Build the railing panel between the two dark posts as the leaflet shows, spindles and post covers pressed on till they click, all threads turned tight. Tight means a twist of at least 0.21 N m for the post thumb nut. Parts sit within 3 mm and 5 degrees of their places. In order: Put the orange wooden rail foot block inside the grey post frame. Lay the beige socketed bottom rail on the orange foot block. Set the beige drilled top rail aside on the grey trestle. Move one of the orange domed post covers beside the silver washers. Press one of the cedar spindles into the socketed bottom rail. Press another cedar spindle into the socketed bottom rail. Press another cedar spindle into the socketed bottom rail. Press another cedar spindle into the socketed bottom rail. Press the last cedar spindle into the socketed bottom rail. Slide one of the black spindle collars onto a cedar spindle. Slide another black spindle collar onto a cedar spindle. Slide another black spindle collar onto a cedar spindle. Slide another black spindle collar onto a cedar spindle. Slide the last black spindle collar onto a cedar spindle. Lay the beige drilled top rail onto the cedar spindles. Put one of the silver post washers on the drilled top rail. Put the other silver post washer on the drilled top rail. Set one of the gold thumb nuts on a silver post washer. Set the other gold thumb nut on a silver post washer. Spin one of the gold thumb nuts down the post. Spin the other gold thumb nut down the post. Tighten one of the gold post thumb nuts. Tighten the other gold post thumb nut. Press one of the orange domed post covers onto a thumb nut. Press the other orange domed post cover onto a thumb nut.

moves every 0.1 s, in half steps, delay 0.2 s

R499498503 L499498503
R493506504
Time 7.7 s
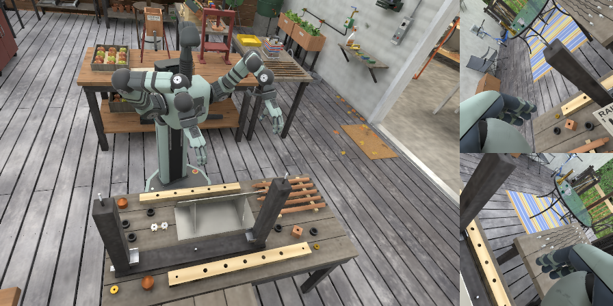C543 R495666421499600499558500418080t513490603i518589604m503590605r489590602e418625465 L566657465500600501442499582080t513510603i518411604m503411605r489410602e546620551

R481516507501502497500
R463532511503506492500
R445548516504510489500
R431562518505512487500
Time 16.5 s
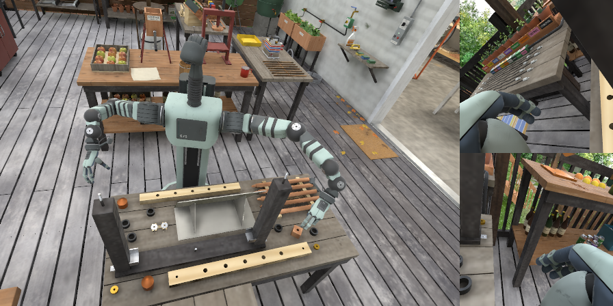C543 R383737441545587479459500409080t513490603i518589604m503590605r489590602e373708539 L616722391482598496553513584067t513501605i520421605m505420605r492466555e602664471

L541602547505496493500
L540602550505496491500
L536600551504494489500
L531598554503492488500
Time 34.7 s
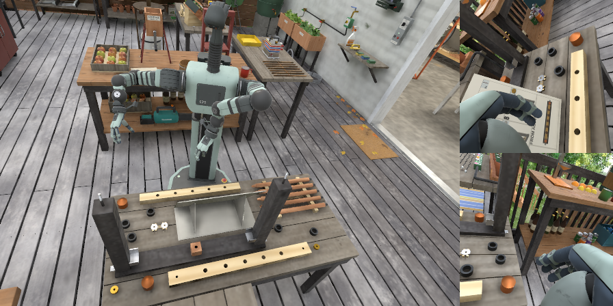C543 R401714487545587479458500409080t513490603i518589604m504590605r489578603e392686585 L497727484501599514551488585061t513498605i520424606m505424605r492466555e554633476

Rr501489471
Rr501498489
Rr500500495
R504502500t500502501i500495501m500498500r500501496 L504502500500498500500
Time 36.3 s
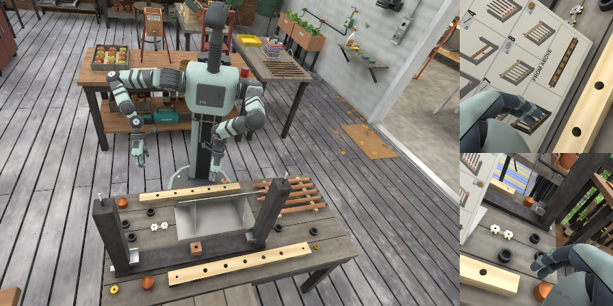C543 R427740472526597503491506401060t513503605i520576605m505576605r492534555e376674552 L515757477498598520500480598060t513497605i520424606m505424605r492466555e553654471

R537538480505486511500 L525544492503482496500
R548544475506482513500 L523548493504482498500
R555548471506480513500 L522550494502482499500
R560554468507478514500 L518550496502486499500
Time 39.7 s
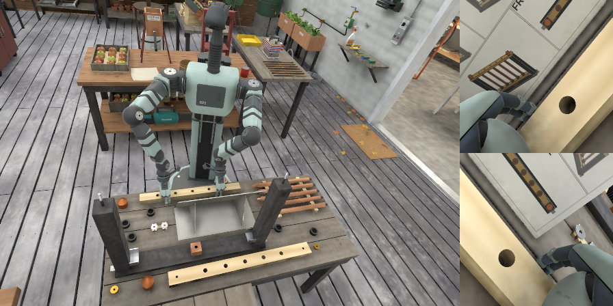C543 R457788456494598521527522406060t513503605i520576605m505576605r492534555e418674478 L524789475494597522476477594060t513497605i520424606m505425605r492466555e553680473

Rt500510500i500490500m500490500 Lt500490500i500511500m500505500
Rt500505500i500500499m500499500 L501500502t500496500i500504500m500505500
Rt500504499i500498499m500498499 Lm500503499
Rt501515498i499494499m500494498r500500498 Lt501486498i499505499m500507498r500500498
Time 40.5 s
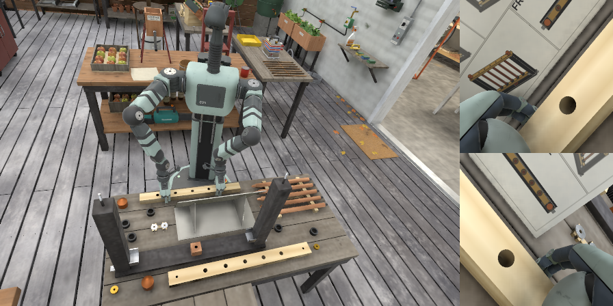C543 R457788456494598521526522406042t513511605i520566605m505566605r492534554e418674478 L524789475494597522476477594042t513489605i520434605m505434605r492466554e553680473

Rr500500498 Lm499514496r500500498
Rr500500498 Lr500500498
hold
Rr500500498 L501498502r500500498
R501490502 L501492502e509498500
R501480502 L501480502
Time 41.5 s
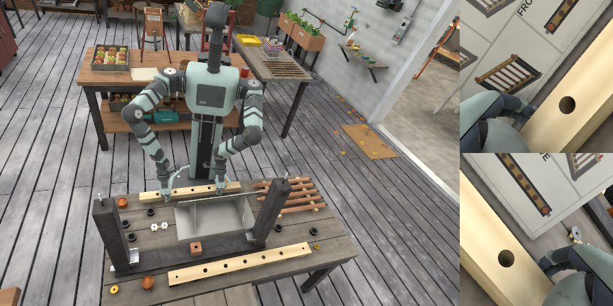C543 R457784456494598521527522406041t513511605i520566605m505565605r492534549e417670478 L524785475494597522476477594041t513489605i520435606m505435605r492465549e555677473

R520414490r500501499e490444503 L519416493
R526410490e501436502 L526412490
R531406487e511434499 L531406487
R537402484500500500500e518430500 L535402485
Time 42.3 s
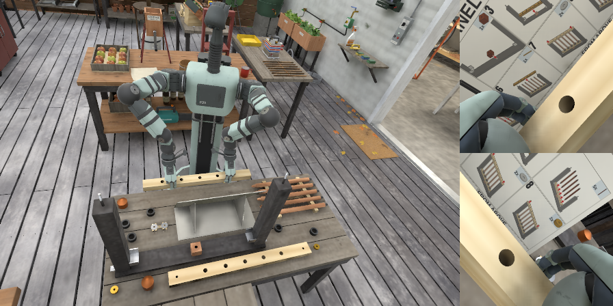C543 R466749451493598521527522406041t513512604i520565605m505565605r492536547e417645479 L533750471494597522475477594041t513489605i520435606m505435605r492465547e568647473

R540402483 L539404483
R539406483 L537406484
R535412485 L533412486
R530420488 L528422489
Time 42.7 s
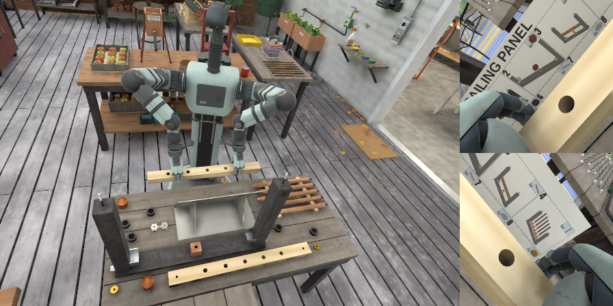C543 R473732448493598521526522406041t513512604i520565605m505565605r492536547e423630482 L540733467494597522475477594041t513489605i520435606m505435605r492465547e583630482

R522438491e512476510 L520440490
R514458493e507488505 L513458494
R505480497 L505478497
hold
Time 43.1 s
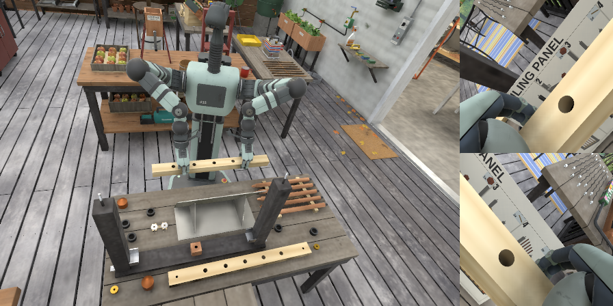C543 R480714445493597521526522406041t513512604i520565605m505565605r492536547e427621485 L547716464494597522475477594040t513488605i520435606m505435605r492465547e592621494

hold
hold
L499498503
hold
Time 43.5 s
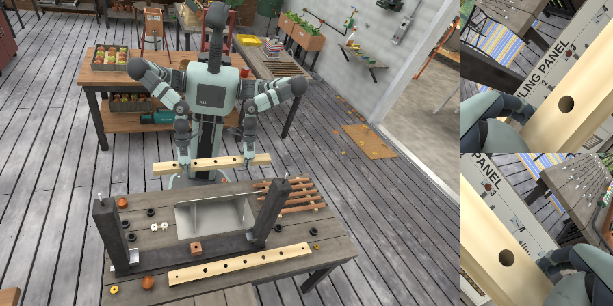C543 R481711444493597521526522406041t513512604i520565605m505565605r492536547e427620486 L549712463494597522475477594040t513488605i520435606m505435605r492465547e594620496

hold
R499498503 L497498504
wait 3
B503499500
B510496500
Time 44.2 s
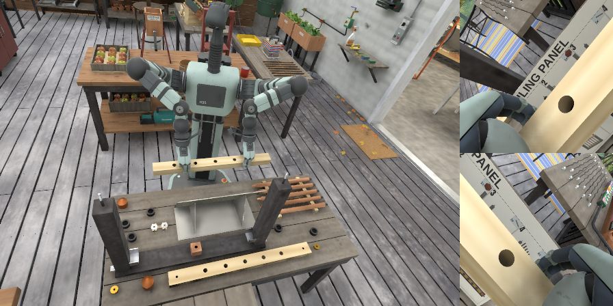C543 R481711444493597521526522406041t513512604i520565605m505565605r492536547e427620486 L548712463495597522475477594040t513488605i520435606m505435605r492465547e593620496

B521491500
B532486500
B541482500
B547480500
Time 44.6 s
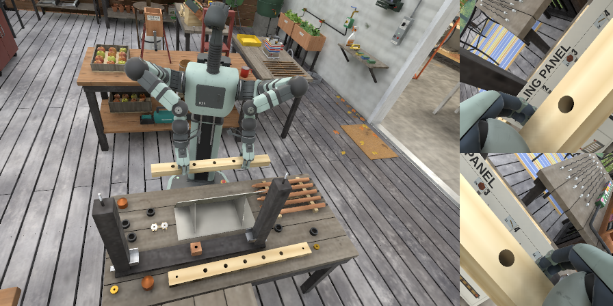C543 R479710440493598521526522406041t513512604i520565605m505565605r492536547e425621481 L547712459494597522475477594040t513488605i520435606m505435605r492465547e592620492

B550479500
L500496504 B551479501
B548480501
Lt501474493i499513497m501513496r500499499 B543482500
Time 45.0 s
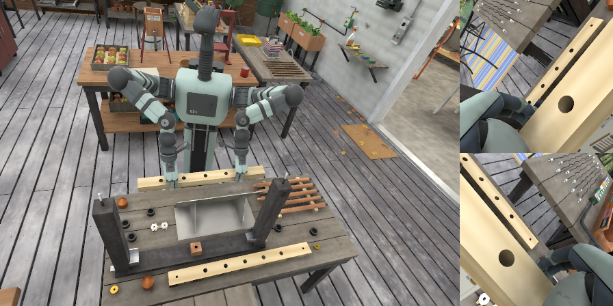C543 R470711418493597521526523406041t513512604i520565605m505565605r492536547e417621463 L537712437495597523475477594040t513488605i520435606m505435605r492465547e584620473

R501496506 B536484500
B526488500
B516493500
hold
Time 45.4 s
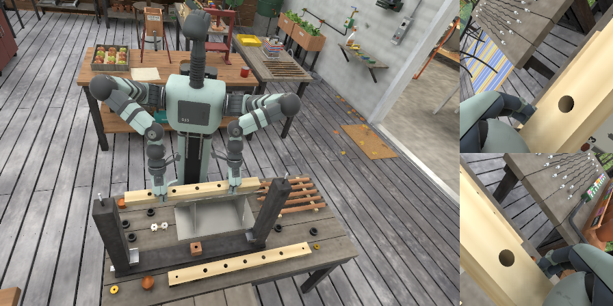C543 R463711401493597521526523406041t513512604i520565605m505565605r492536547e409620444 L530712420495597523475477594040t513488604i520435605m506435605r492464547e576620455

hold
hold
L499498503501500502500
L496500497
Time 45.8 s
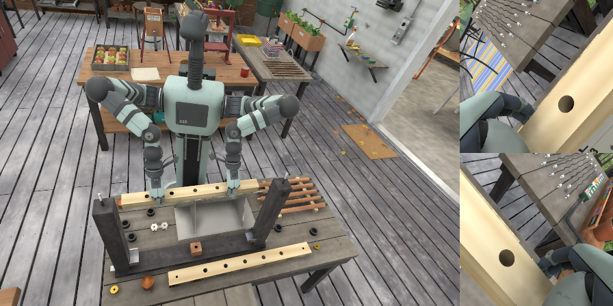C543 R462711399493598521526522406041t513512604i520565605m505565605r492536547e407620440 L529712418495597522475477594040t513488604i520435605m506435605r492464547e574620451

hold
hold
hold
hold
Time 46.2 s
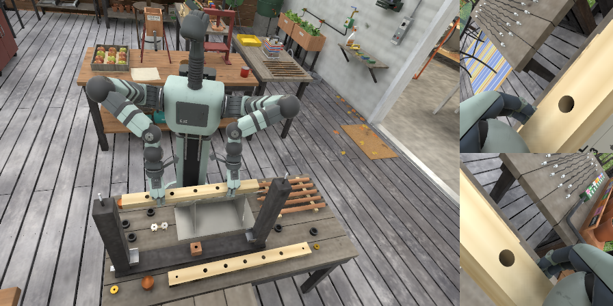C543 R462711399493597521526523406041t513512604i520565605m505565605r492536547e408620440 L529712418494597523474476594040t513488604i520435605m506435605r492464547e574620451

hold
R502502495 L501502493
R504510485 L505508482
R507520472 L508518471
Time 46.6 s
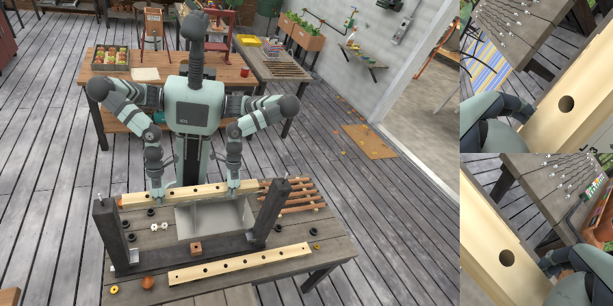C543 R462711399493597521526522406041t512512604i520565605m505565605r492536547e408620440 L529712418494597523474477594040t513488604i520435605m506435605r492464547e574620451

R508530467499502498500 L509526464499502498500
R508532465 L511532463
R507532468 L510532466
R505524478498500501500 L507524477
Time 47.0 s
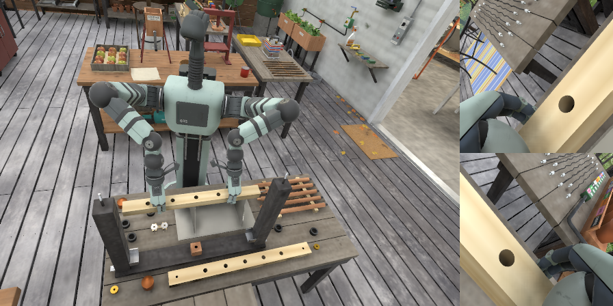C543 R464716393494597521526522406041t513512604i520565605m505565605r492536547e410624437 L531717411495597523475477594040t513488604i520435605m506435605r492464547e575623448

R502516490 L504514489
R499504498t501526494m501487497 L502504499t502474494m499513496
L499498503
hold
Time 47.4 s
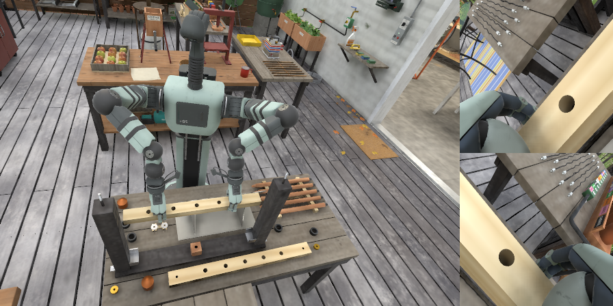C543 R465721388494598521526522406041t513512604i520565605m505565605r492536547e414628434 L532722407495597523475477594040t513488604i520435605m506435605r492464547e574627445

hold
R498498501495500498500 L499498503495500498500
R498498501488500497500 L499498503488500497500
R497496504485500496500 L498496505485500496500
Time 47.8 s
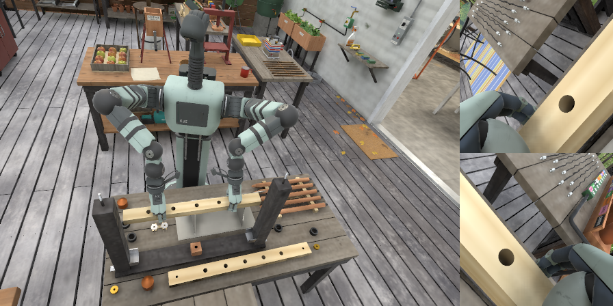C543 R465721388494598520525521406041t513512604i520565605m506565605r492536547e414628434 L532722407495597522475477594040t513488604i520435605m506435605r492464547e574627445

R497496504487500495500 L495496504487500495500
R497496504492500497500 L497496504492500497500
hold
hold
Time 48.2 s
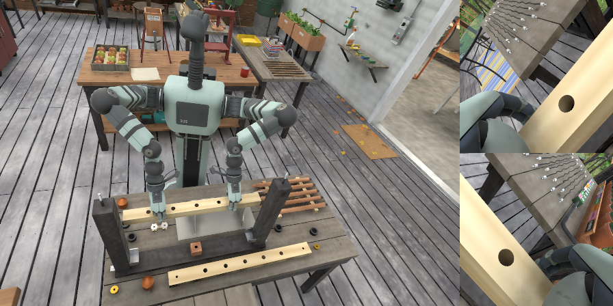C543 R465721388496599511526512404041t513512604i520565605m506565605r492536547e412628434 L532722407498599513475487596040t513489604i520435605m506435605r492464547e573627444

hold
R502498495 L503498496
R505498487 L505498487
R508498471 L508498471
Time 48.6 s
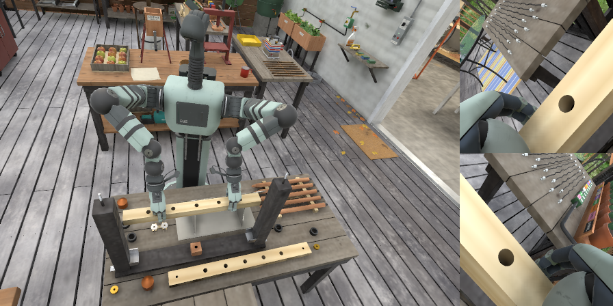C543 R465721388496599511526511404041t513512604i520565605m506565605r492536547e411628435 L532722406498599512475487596040t513489604i520435605m506435605r492464547e572627444

R511498459 L511498459
R512498452 L514498451e506518495
R512500452 L514502451498498501500
R509512460 L512514461
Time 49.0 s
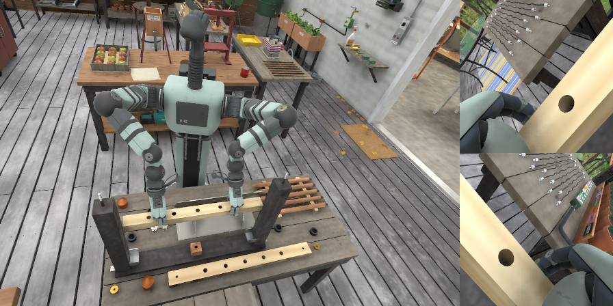C543 R467721381496599511526512404041t513512604i520565605m506565605r492536547e414630433 L534722399498599512475487596040t513489604i520435605m506435605r492464547e573628444

R507528470497498499500 L508528471
R502546486 L504544485
R498558496 L500558496
R496564502e507554483 L499564503
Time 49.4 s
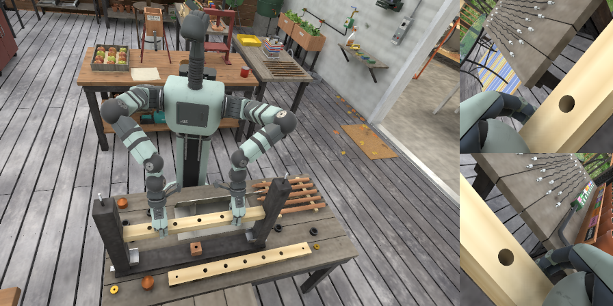C543 R470726372496599511527511404041t513512605i520565605m506565605r492536547e420635430 L536727391497599512474488596040t513489604i520435605m506435605r492464547e573632442

R497566504 L500566504
R497566504 L500566504
R496566502 L499564503
R497566504 L499564503
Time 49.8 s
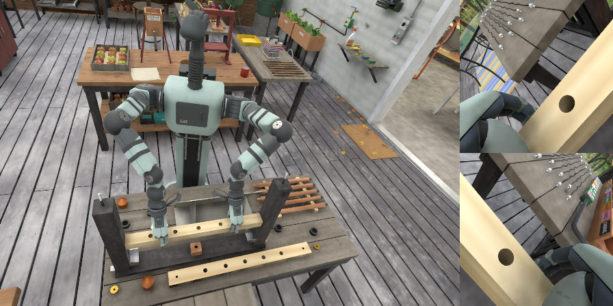C543 R470738372497599511527511404041t513512605i520565605m506565605r492536547e421644427 L536739391497599512474488596040t513489604i520435605m506435605r492464547e572640438

R497564504 L499564503
R497564504500500500500 L499566503e489554487
R496564502 L499564503e489556487
R496558502 L499558503
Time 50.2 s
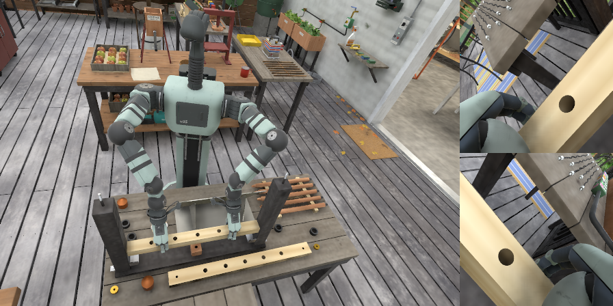C543 R470752372497599510527511404041t513512605i520565605m506565605r492536547e424654426 L536753391497599512474488596040t513489604i520435605m506435605r492464547e569650434

R498550501 L501550502
R497544504 L502544504
R497538504 L502538504
R496528502 L499528503
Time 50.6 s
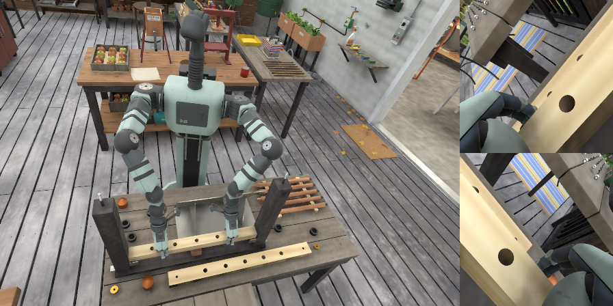C543 R470767372497599511527511404041t513512605i520565605m506565605r492536547e427665425 L536768391497599512474488596040t513489604i520435605m506435605r492464547e566659432

R496520502 L499518503
L501508502
hold
hold
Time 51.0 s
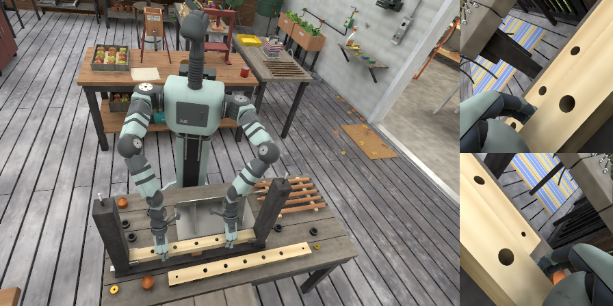C543 R470773372497599511527511404041t513512605i520565605m506565605r492536547e429671426 L536774391497599512474488596040t513489604i520435605m506435605r492464547e564665431

hold
Rt500513498i499493499m499493498 Lt501486498i499507499m500507498
Rt500501500i500500501m500499500 Lt500499500i500500501m500501500
Rt500499500i500501500m500501500 Lt500501500i500499500m500499500
L499496503
R499494503t499500500i500501500m500501500 L499496503t499500500i500499500m500499500
R499488503t500499500i500501500m500501500 L499494503t500501500i500499500m500499500
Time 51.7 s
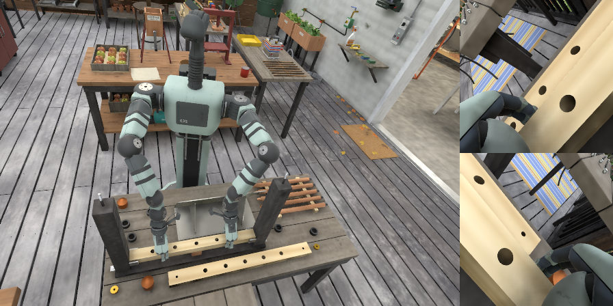C543 R470773372497599511527511404044t514510605i520567606m506567605r492536547e429671426 L536774391497599512474488596044t514491604i520434606m506434605r492464547e564665431

R499476503t500496500i500505500m500505500 L499484503t500504500i500495500m500495500
R499462503t499493500i500507500m500508500r500499504 L498474501t500507500i500492500m500492500r500501504
R497444504500502500500t499493500i500508500m499508500r500498506 L498460501t499507500i500492500m499492500
R493430508501504497500t499496500r500498507e472450498 L498448501t499504500r500501504
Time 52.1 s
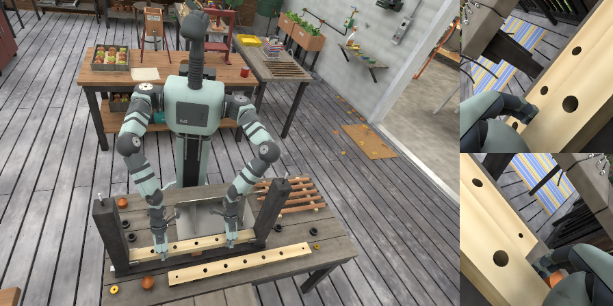C543 R469770372497599511527511404047t514508605i520568606m506568605r492536547e428669426 L536773391497599512474488596047t513492604i520432606m506432605r492464547e565664432

R481420516503508492500 L498436501r500501505
R463418525506514486500r500500503 L498426501m500499500e516454510
R442424537506518481500r500500502 L497418504t500499500r500501504e518452514
R426432549507520477500 L499416503
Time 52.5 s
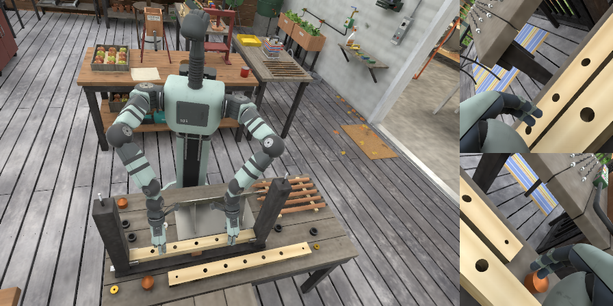C543 R468757374499599511524511404061t513502605i520576606m506576605r492534553e422658426 L536763391497599512474488596061t513498604i520424606m505424605r492465551e567656432

R418442560504520476500 L498428501
R410452566503520479500 L498444501
R406460568501520479500 L499464503
R405464571499520480500 L499480503
